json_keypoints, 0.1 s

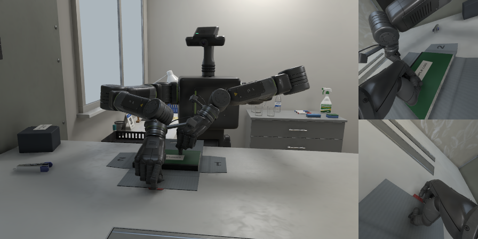R 653 -224 0, 10 -1 -100, 98 -15 10, 21, tips 17 21 106, 17 69 107, 6 43 75, -10 40 66, -22 39 60. L 443 -149 31, -4 -25 -97, -68 72 -16, 0, tips 21 -44 80, 18 -45 124, 6 -43 74, -10 -40 67, -22 -38 60. Camera 1375 -188 346, -98 3 -21, 3 100 0
{"right": {"points": [641.3, -223.0, 119.0, 632.7, -221.4, -2.4, 672.7, -227.5, 1.5], "thumb": [16.8, 20.5, 105.5], "index": [17.4, 69.0, 107.5], "middle": [6.4, 43.5, 74.6], "ring": [-9.9, 40.1, 65.7], "little": [-21.5, 39.2, 59.8]}, "left": {"points": [448.7, -118.7, 147.3, 436.7, -141.7, 29.7, 450.2, -156.1, 32.9], "thumb": [20.9, -43.6, 80.5], "index": [17.6, -45.5, 123.7], "middle": [6.0, -43.4, 74.5], "ring": [-10.1, -40.0, 66.6], "little": [-22.0, -38.3, 60.0]}}

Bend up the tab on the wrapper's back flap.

{"right": {"points": [624.2, -219.5, 117.4, 625.5, -220.4, -4.4, 666.2, -226.6, 3.2], "thumb": [17.7, 19.5, 106.1], "index": [17.5, 68.5, 107.5], "middle": [6.5, 43.6, 73.9], "ring": [-10.0, 40.4, 65.8], "little": [-21.4, 38.9, 59.9]}, "left": {"points": [448.4, -118.5, 146.8, 436.5, -141.5, 29.2, 450.0, -155.9, 32.3], "thumb": [21.5, -43.8, 80.4], "index": [16.6, -47.2, 124.3], "middle": [5.7, -43.8, 74.5], "ring": [-10.2, -40.1, 66.6], "little": [-21.9, -38.3, 59.9]}}
